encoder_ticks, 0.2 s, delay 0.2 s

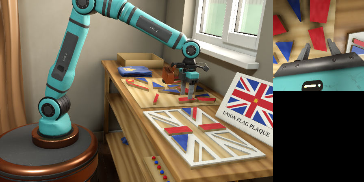R joints 50 14 100 0 65 146, 516 -548 793, 0 0 -100, -29 -96 0, 59. Camera -480 -1409 1202, 59 75 -30, 79 -61 5
2621,2211,3186,2049,2793,3715,59

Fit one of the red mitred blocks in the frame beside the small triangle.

2621,2218,3199,2050,2773,3714,59
